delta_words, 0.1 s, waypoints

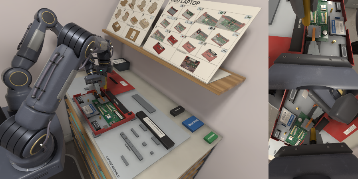R -135 475 769, 0 100 0, 21 0 98, 16. L -176 571 789, 42 70 -58, -81 0 -59, 0. Base. Camera 620, 5 55 83, 100 -10 0

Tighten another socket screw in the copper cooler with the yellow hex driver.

R near 2 ccw 32 close 16 L left 1 down 2 tipaway 0 B500500500
